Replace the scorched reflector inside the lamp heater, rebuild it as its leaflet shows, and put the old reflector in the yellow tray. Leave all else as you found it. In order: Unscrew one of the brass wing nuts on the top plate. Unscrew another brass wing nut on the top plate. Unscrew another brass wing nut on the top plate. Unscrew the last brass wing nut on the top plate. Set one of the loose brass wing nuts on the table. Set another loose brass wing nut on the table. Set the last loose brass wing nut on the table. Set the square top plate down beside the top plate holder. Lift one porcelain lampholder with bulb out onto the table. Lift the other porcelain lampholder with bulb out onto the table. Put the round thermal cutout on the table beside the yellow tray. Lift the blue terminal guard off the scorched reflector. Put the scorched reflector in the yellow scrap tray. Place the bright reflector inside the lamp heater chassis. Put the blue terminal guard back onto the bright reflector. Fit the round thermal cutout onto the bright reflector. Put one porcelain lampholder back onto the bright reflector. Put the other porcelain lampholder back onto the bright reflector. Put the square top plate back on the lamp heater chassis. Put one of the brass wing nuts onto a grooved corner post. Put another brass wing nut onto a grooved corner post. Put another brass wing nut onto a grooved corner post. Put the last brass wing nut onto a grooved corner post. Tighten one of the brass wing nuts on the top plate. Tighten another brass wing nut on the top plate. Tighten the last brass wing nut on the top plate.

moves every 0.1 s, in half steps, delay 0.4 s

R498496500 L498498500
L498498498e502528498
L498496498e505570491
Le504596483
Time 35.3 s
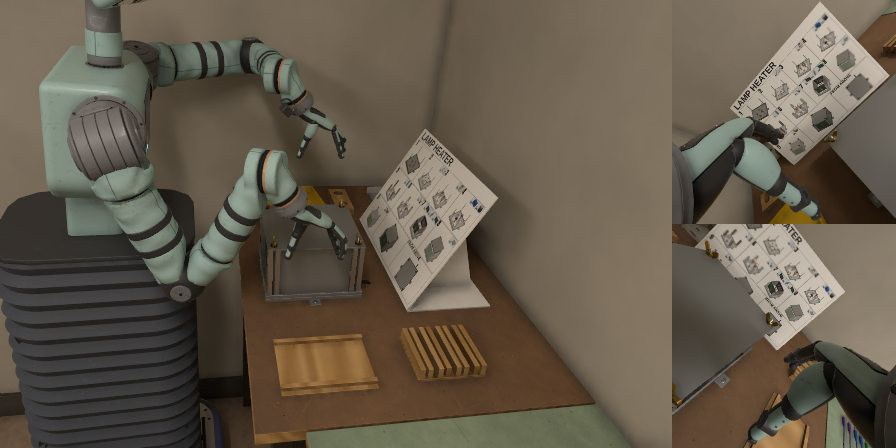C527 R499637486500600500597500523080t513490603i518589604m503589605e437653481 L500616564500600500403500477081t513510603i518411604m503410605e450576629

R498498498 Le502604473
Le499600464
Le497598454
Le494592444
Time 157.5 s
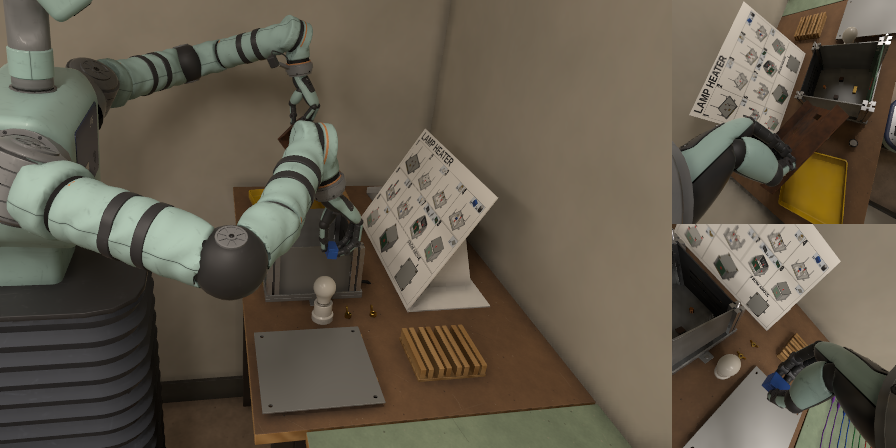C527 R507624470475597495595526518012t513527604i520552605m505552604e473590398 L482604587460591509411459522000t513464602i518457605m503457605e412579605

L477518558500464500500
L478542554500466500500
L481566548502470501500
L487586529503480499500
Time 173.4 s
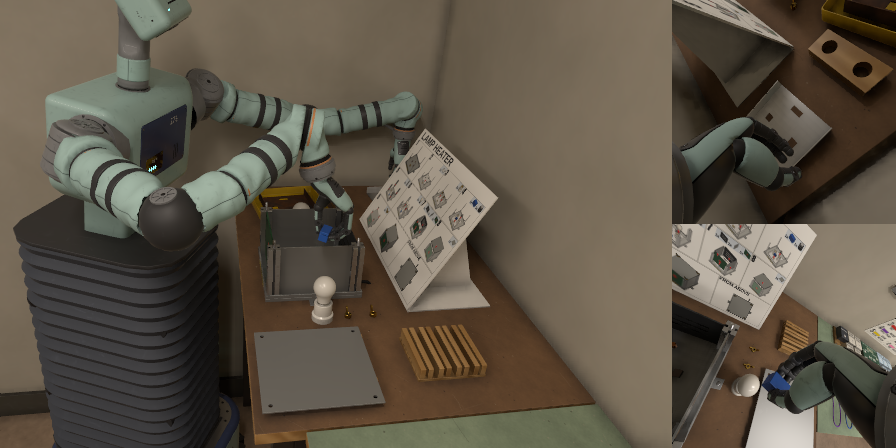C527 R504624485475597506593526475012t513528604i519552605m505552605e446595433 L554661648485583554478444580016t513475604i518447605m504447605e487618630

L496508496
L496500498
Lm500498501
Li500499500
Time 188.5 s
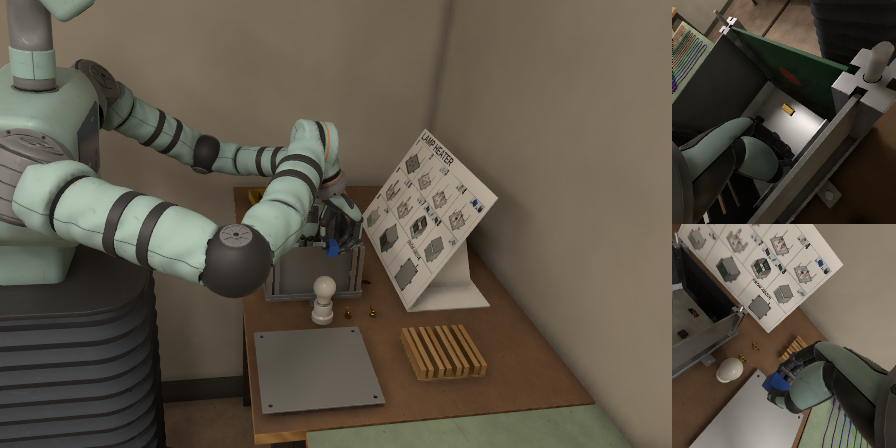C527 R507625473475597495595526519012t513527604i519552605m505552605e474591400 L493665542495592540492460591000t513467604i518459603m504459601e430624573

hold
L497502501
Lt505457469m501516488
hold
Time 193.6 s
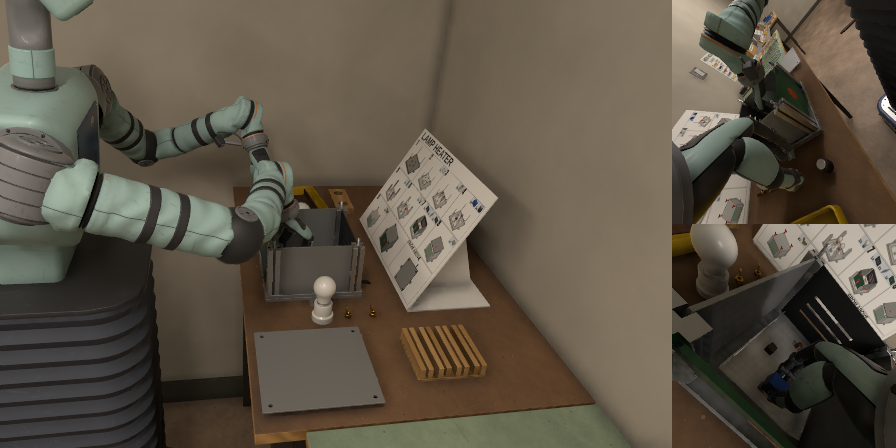C527 R486664525472596495594529518012t512527604i519552605m505552604e467609448 L467647569509599505447500585038t512485607i518432608m504438608e387631595

Lt500501500
hold
hold
L499500497t500498501i500501500
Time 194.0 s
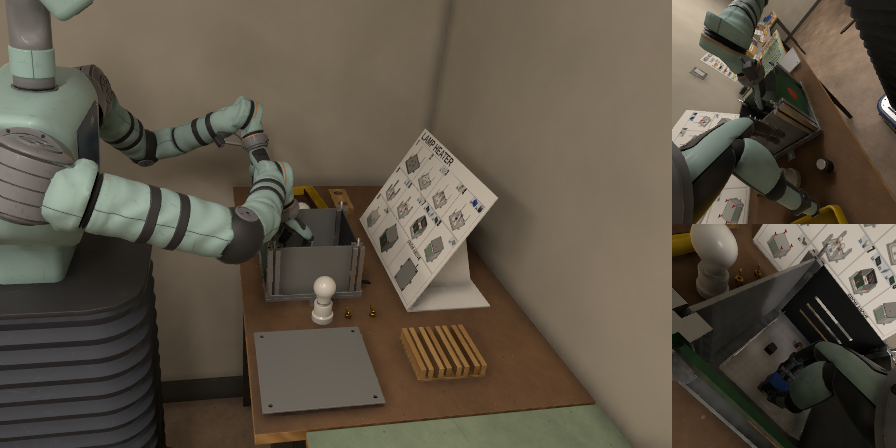C527 R486664525472596495594529518012t512527604i519552605m505552604e467609448 L467647569509599505447500585081t513510603i520411604m505411605e387631595

R498502499 L501516494t500489501i500506501m500506500
R498506499 L502534490t500483501i500511501m500512500
R499506497 L502542490i500514501m500512500
R499504497 L500544489t500489500i500512500m500512500
R495502498 L501546487i500511500m500512500e496532470
R491498496 L502546490t500494500i500510500m500512500e497532468
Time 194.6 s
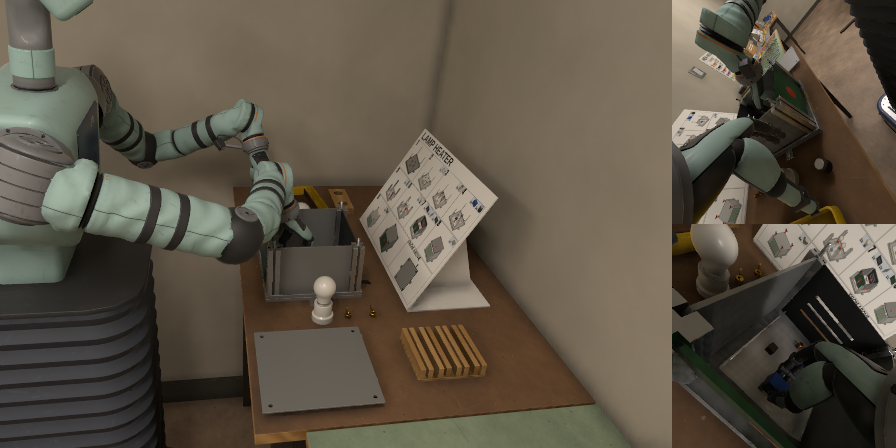C527 R486665525472596495594529518012t512527604i519552605m505552604e467609448 L467650568509600505447500585078t513505604i520415605m505414605e387632594

R491498496 L501536492t500494500i500505500m500505500
R493498497 L500526496i500504500m500504500
R493498497501500498500 L499520497t501487498i499506499m500506498
L497516497t500499500i500501500m500502500
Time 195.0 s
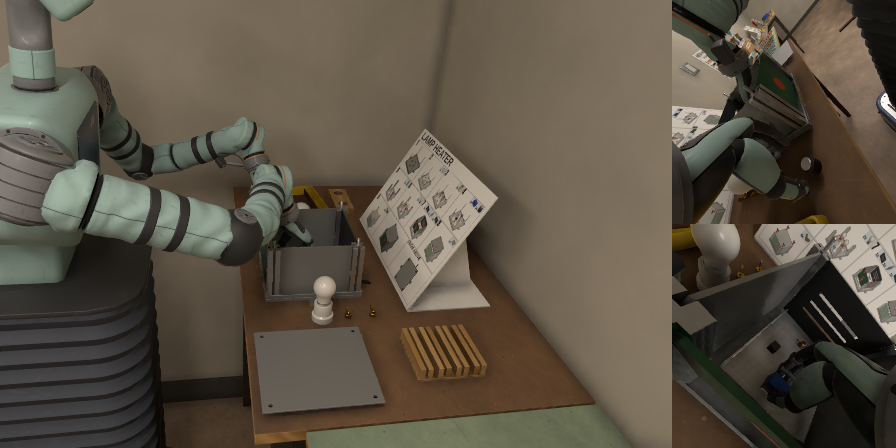C527 R485666525472596495594529518012t512527604i519552605m505552604e466610448 L468661566508600505447500585049t513491605i520430605m505429605e386638589

R496498498501500498500 L497516497t500489498i499506499m500506499
R499500497501500498500 L498516499t499505501i500498500m500498501
R501502498501500498500 L498510499
R501502498501500498500 L499504497
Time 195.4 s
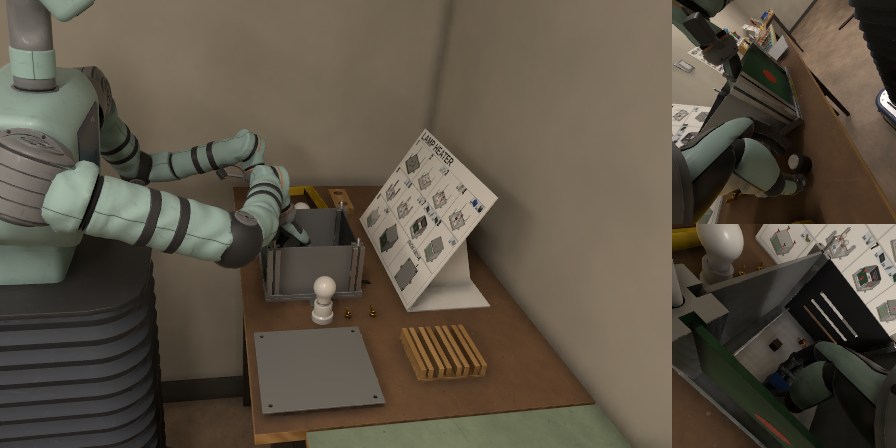C527 R484667525473596495594528518012t512527604i519552605m505552604e466611448 L468667566508600505447500585033t513482604i520437605m505436605e385642585

R499498497501500498500 L499502497t500503500m500499500
hold
hold
hold
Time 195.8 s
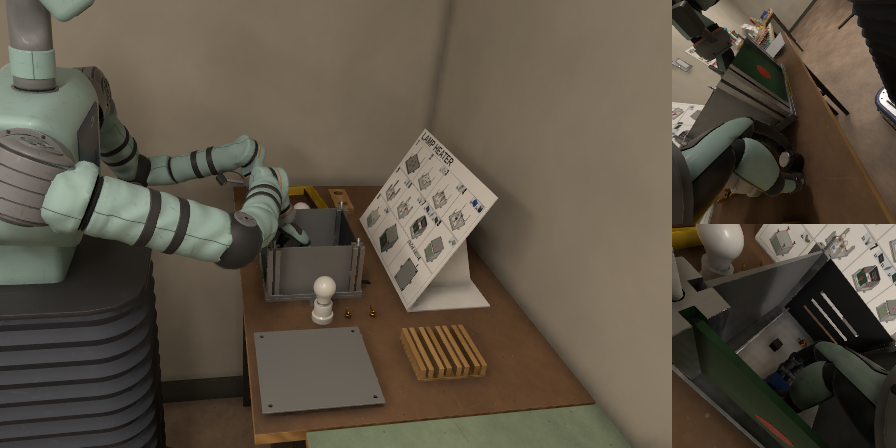C527 R485667525474596495595526518012t512527604i519552605m505552604e466611448 L468671566508600505447500585035t512484605i520436605m505436605e384643583

R496500498500500496500
R496504498501500494500m500493497
R496506498502500495500
R497508497502500496500
R497510497
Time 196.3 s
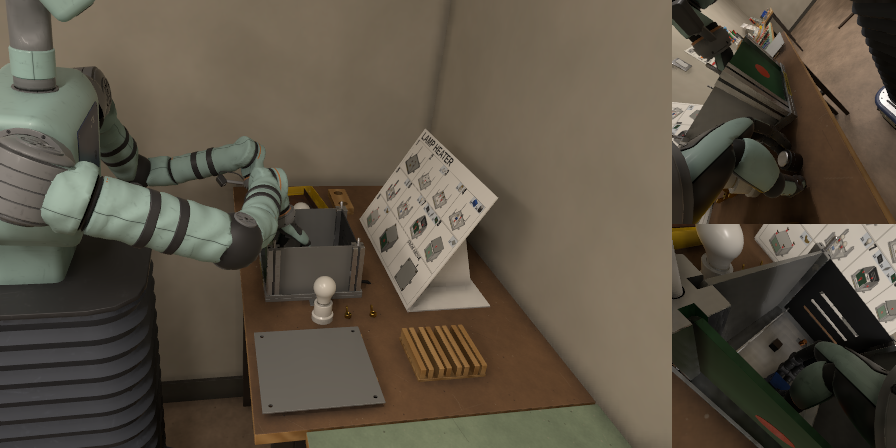C527 R485667525474597495595526518012t512527604i519552605m505552604e466611448 L468671566509600505447500585038t512486604i520436605m505436605e384643583

R496510498
hold
Lt500497500i500502500m500503500
Lt500495500i500504500m500505500
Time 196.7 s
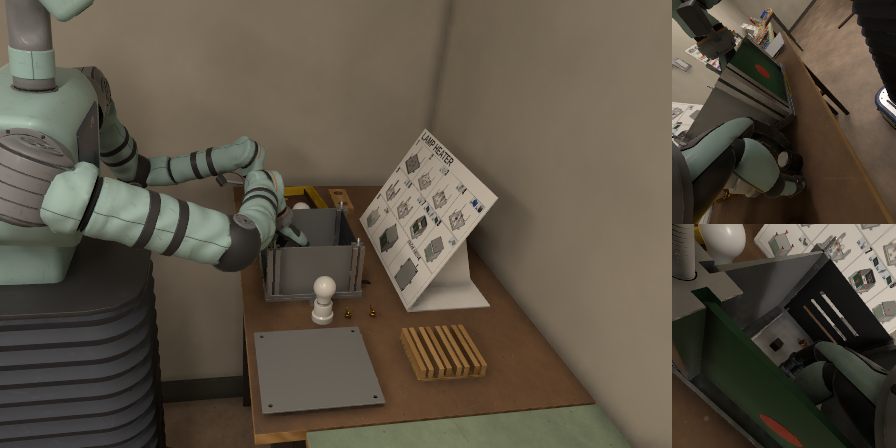C527 R485669525479598496596522518012t512527604i519551605m505552604e466612447 L468671566509599505447500585038t512486604i520436605m505436605e384643583

Lt500495500i500504500m500505500
R496506498 Lt500495500i500504500m500505500
Rt502521492i499491497m500495499 Lt500496500i500504500m500505500
Lt500496500i500504500m500505500
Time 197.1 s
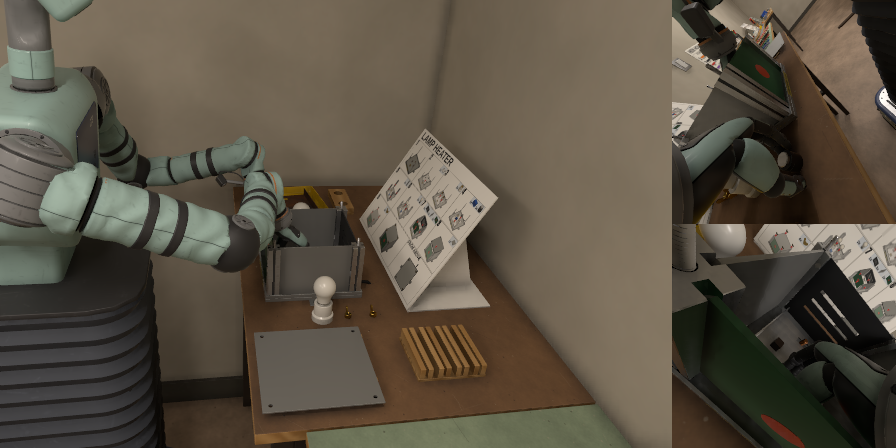C527 R485669525479598496596521518012t512526605i519550604m505551603e466612447 L468671566509600505447500585037t512486604i520436605m505436605e384643583

Lt500496500i500504500m500505500
Lt500496500i500504500m500505500
Lt500496500i500504500m500505500
Lt500501500i500504500m500500499
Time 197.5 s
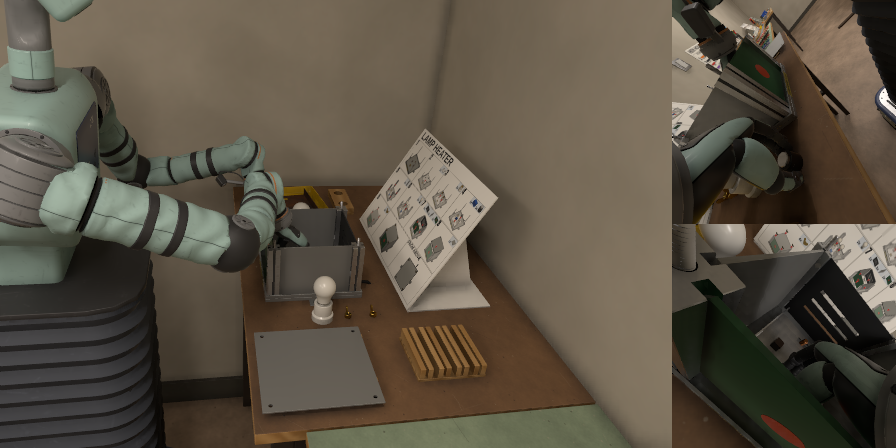C527 R485669525479598496596521518012t512526605i519550604m505551603e466613447 L468671566509599505447500585026t512480604i520441605m505442605e384643583

Lt500495499i500501500m500503499
Lt501487496i499504498m500506497
Lt502479493i499507497m500509496
Lt502484495i499506498m500508497
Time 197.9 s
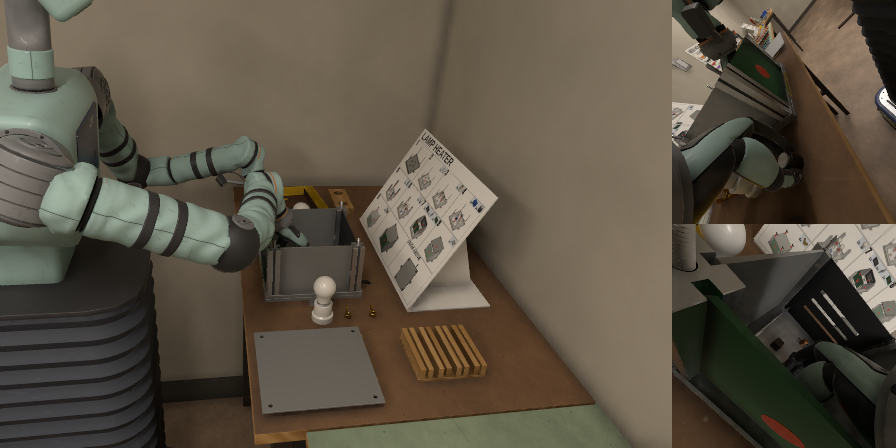C527 R485669525479598496596521518012t512526604i519550604m505551604e466613447 L468671566509599505447500585019t513477605i520445605m505447606e384643583

Li499507498
Lm499508497
Lt501485495
Lt501484495m499509496
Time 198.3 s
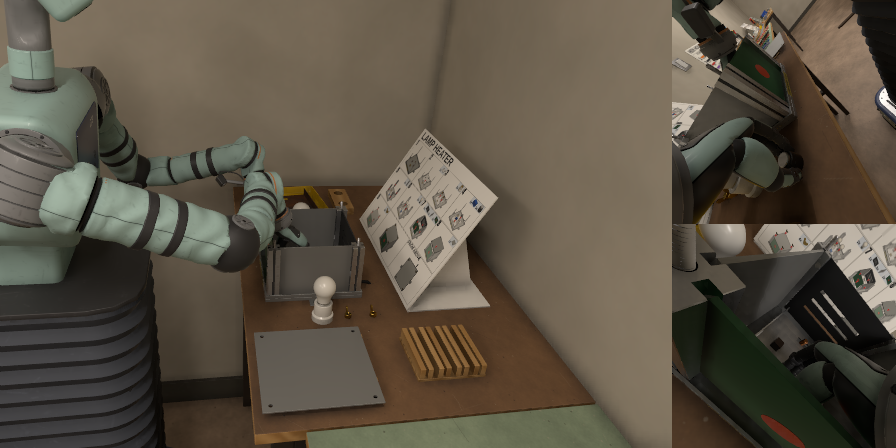C527 R485669525479598496596521518012t512526604i519550604m505551604e466613447 L468671566509599505447500585017t513476604i520446605m505447605e384643583

Li499508498
Lt501483495
R496504498 L498486499
R496500498 L498476499t501483494i498509497
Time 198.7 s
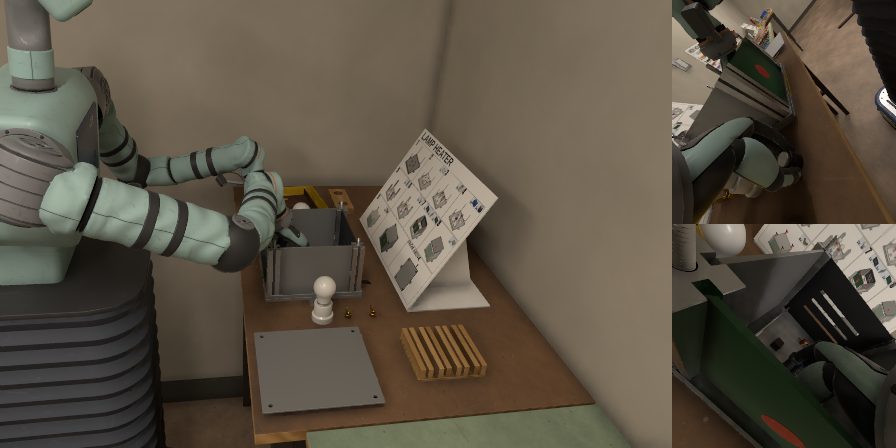C527 R485669525479598496596521518012t512526604i519550604m505551604e466613447 L468671566509599505447500585016t513475604i520446605m505447605e384643583

R496496498t503522491 L501474498t501482494m500509496
R496494498 L499476497e505496502
L497482497
Lt502481493m500510496
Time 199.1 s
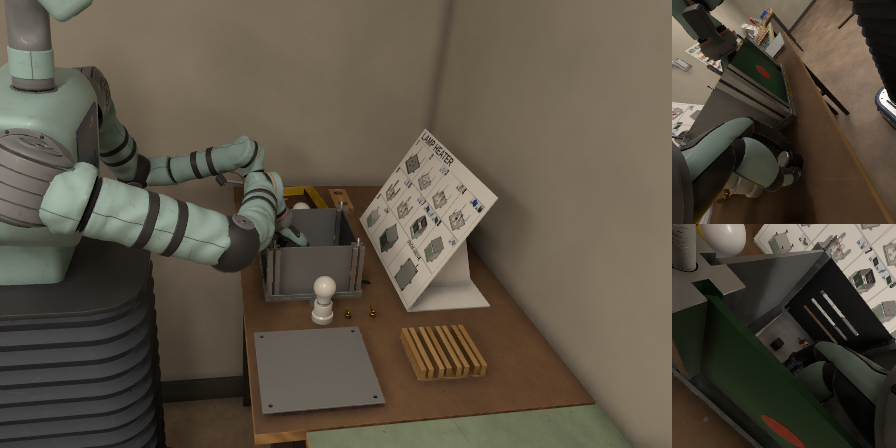C527 R485669525479598496596521518012t512526604i519550604m505551604e466612447 L468670566509600505447500585015t513475604i520446605m504448605e384643583

L498496499i498510497
hold
Lt501480493
hold
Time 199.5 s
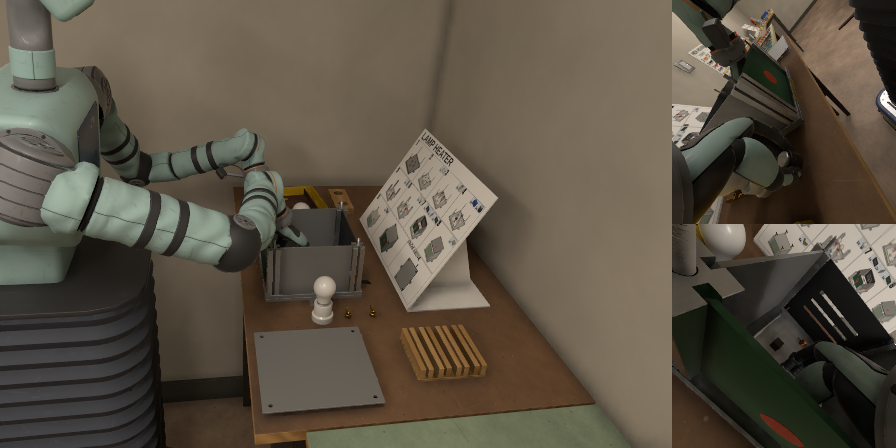C527 R485669525479598496596522518012t512527604i519551604m506551604e466612447 L468666566509600505447500585015t513475604i520446605m504448605e385642585

hold
R498498499
Rt502516495i499493498m500496499
Rt501506499i500498500m500499500
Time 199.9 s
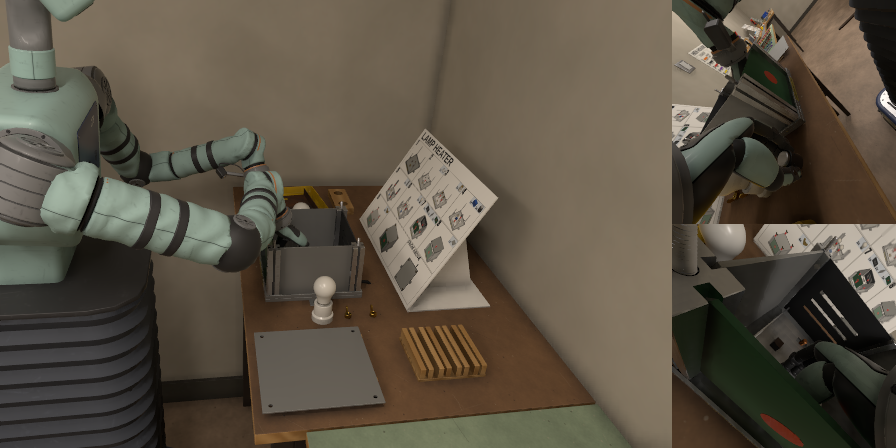C527 R485669525479598496596521518012t513527604i519551604m506552604e466612447 L468666566509600505447500585015t513475604i520446605m504448605e385642585

Rt500499500i500501500m500501500
R498496499t500499500i500501500m500501500
R496492498t500499500i500502500m500502500 L499490497
R497476497t500499499i500503500m500503500 L499458497
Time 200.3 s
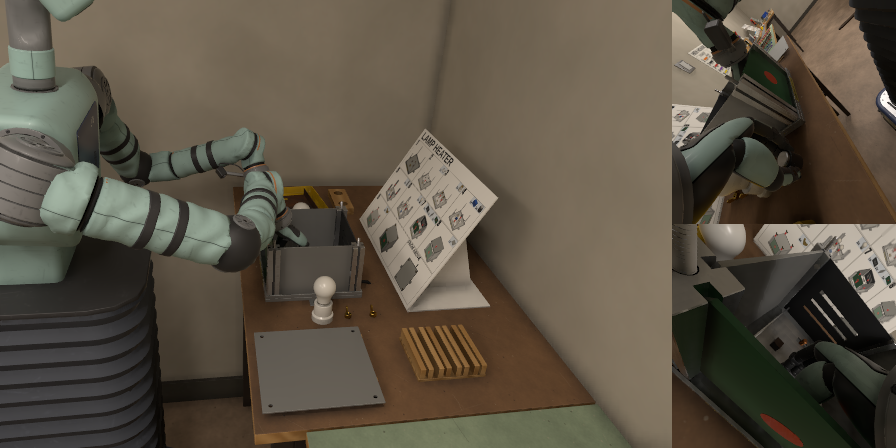C527 R485669525479598496596521518012t513526604i519551605m506552604e466612447 L468666566509599505447500585015t512475604i520446605m504448605e385642585

R499456497t500494499i500506500m500506500 L497424497
R499434497t500493500i500507500m500507500 L496404498
R499416497t500495500i500505500m500505500 L499396497e529448544
R499406497 L504392495e537444541
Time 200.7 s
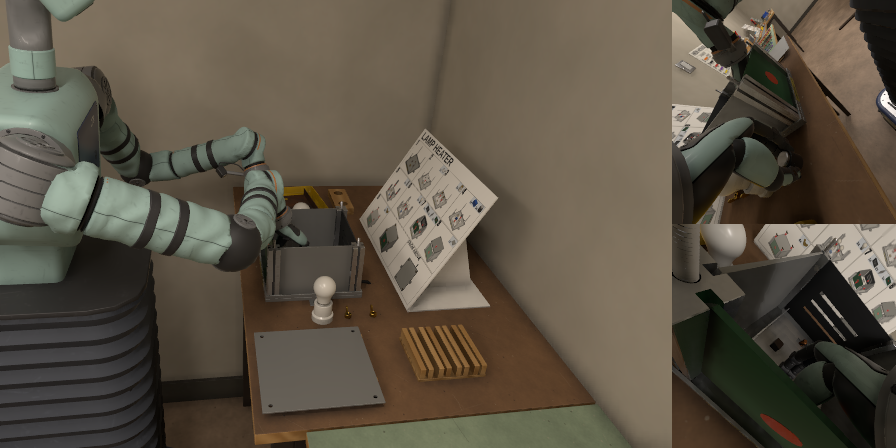C527 R484668525478598496596522518017t512524605i520554605m506554605e466612447 L468664566508600505447500585015t512475604i520446605m504448605e385641585

R500400496 L513398486502498501500e545440536
R501398492500498500500 L537430462503500503500e569454512
R506404483501496498500t501497500i500503500m500503500 L562462440505500504500e591472484
R521434454501488494500t501491501i500509501m500509501 L574484428507500503500e597484465
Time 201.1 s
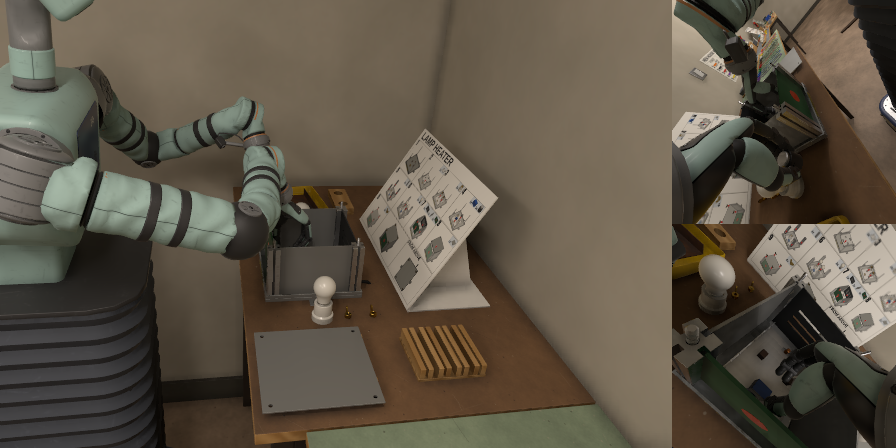C527 R485652525479598496596522518029t512518604i520560605m506560605e469606447 L468643565509599506447500585015t512474604i520446605m504448605e389632594

R538464425502480490500t500486501i500514501m500514501 L578494425507500503500e594488452
R545484410505476489500t500483500i500516500m500516500 L577496421505500502500e592488443
R544494408506474487500 L577496421505500502500e586486436
R544498408504474486500 L577498423508500501500e583484428
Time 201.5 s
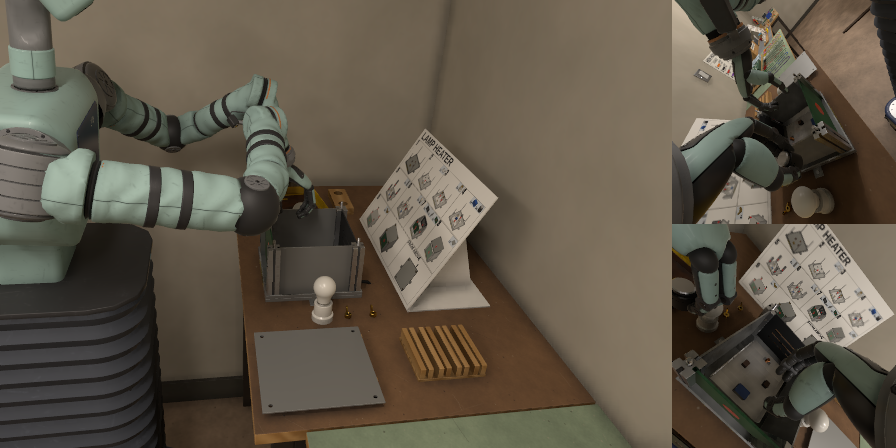C527 R486632522481598497596520521032t513517604i520562605m506562605e473594445 L478631557506599509447496584015t512474604i520446605m504448605e404621597

R543500410504474486500 L575502426508500501500e574482424
R540510415506476487500 L564526437506500501500e555496426
R536524424505480489500 L551556451504500500500
R521544454501488494500 L527582470
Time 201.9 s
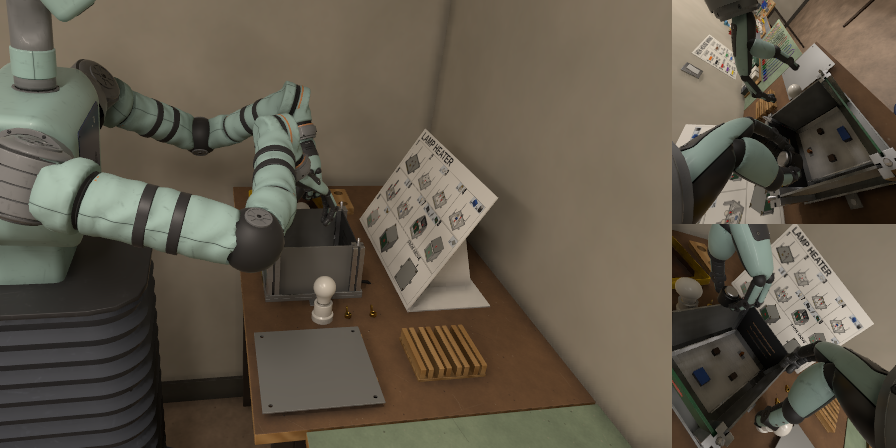C527 R497629503491600498591510540065t513501605i520578605m506578605e476597424 L496630541502599514447490584015t512474604i520446605m504448605e424617586

R507554485499494497500 L507598490t501481493i499511496m501510496
R498538499 L497602501
R497514503 L497594503
L496570500
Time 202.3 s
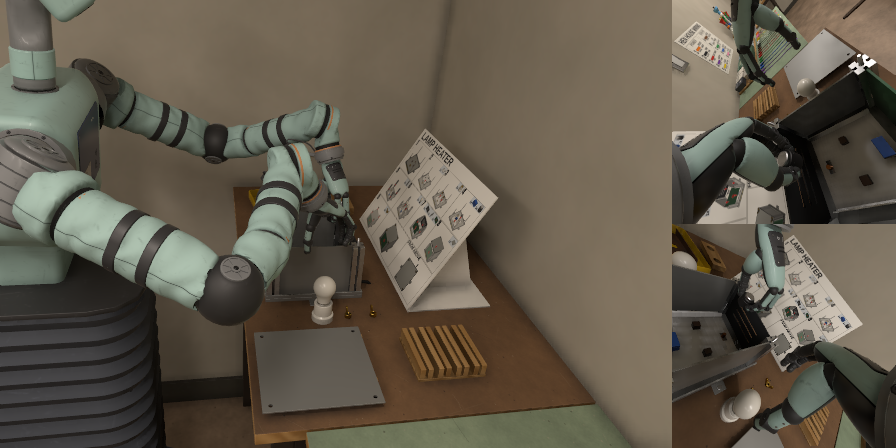C527 R506634486500600500584500554068t513499604i520579605m506579605e471604403 L509639529500598518447485584015t512474604i520446605m504448605e437616571

L496544498
L496522498
hold
Lt504481493
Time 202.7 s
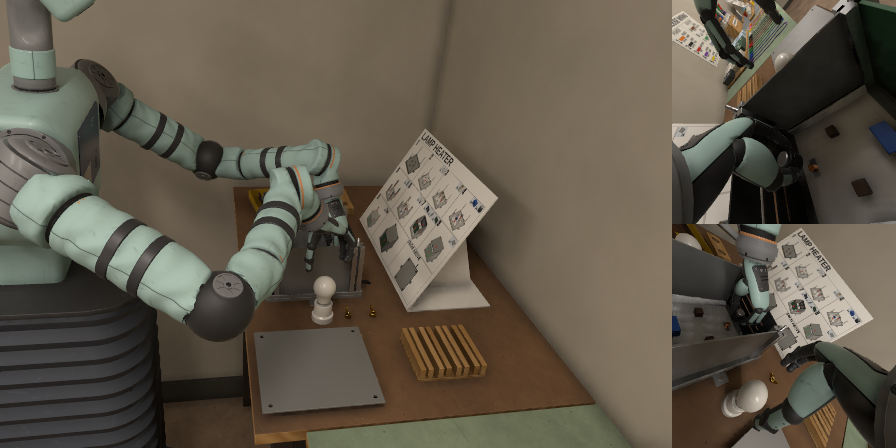C527 R506641485500600500583500556068t513499604i520579605m506579605e469609401 L510660528500598518447485584015t511474604i521446605m505447605e433625566

hold
L498498499
hold
hold
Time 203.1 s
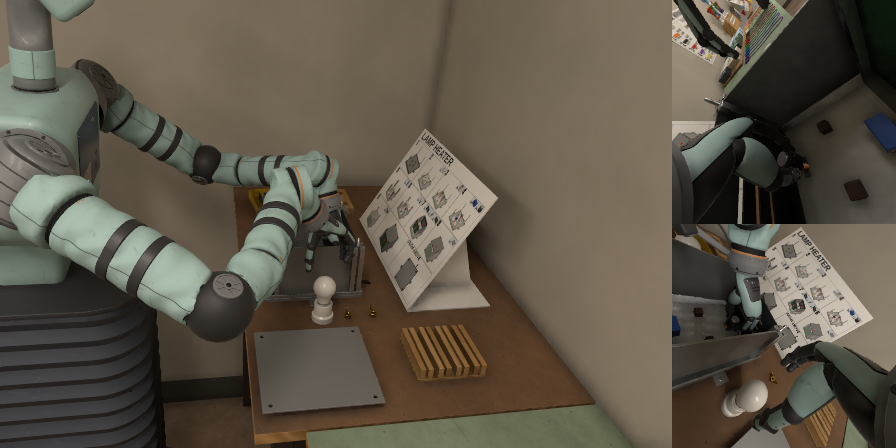C527 R506641485500600500583500556068t513499604i520579605m506579605e469609401 L510664528501598518447485584015t511474604i521446605m506447605e431628565

hold
L497496501
R497498501 L497496503
hold
hold
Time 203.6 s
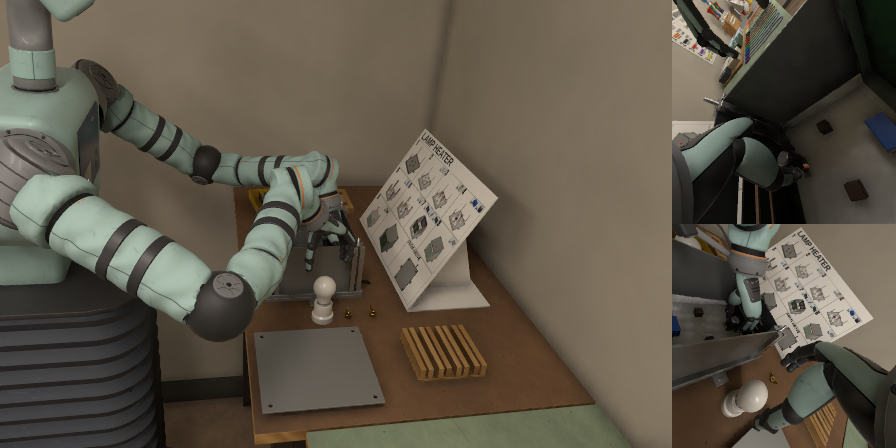C527 R506641485500600500583500556068t513499604i520579605m506579605e469609401 L510664528501598518447485584015t513474604i521446605m506448605e431628565

R497496501
hold
R497506501 L498500499
R497520501 L496502498t503481493i497511496
R497532503 L496504500
R495538502 L497504501
